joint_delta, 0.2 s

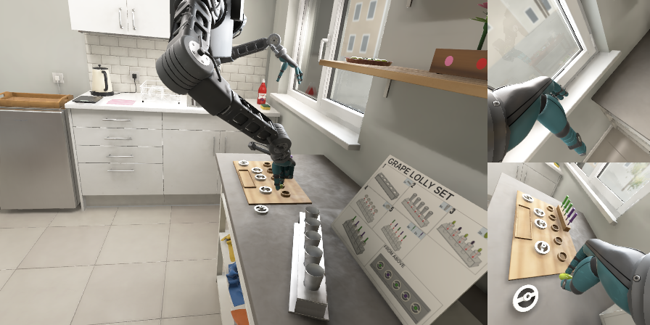R joints 16 65 -63 106 78 -27 -49, 345 -238 100, 5 -1 -100, 33 95 0, 4, tips 16 33 124, 16 61 125, 7 44 68, -10 41 60. L joints -45 39 55 133 64 -74 -3, 323 499 383, 0 0 -100, -100 0 0, 96, tips 15 12 123, 21 -106 124, 4 -106 125, -13 -107 122. Torso joints 636. Base. Camera 334 -1195 553, -12 92 -37, 98 16 8

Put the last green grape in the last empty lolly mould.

R455526540520321563671496t500504499i500497499m500500500r500500500 L500500500500500500500500 B500500500
